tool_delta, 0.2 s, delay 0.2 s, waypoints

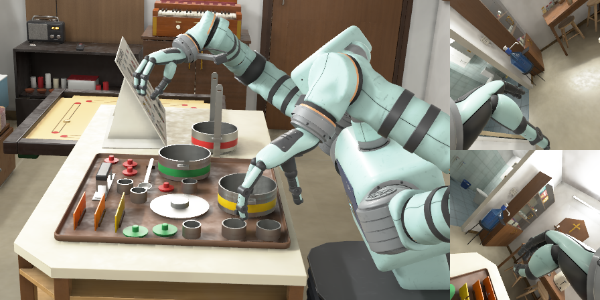R -146 340 1338, -34 91 -26, -75 -42 -51, 16, tips 13 25 104, 20 54 105, 5 54 106. L 82 373 853, 0 100 0, 86 0 52, 81, tips 13 10 103, 18 -89 104, 3 -90 105. Base. Camera 640, 2 33 95, 100 -5 0

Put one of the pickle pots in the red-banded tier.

R489473512500500500499t500500500i500499500m500499500 L500500500 B500501500
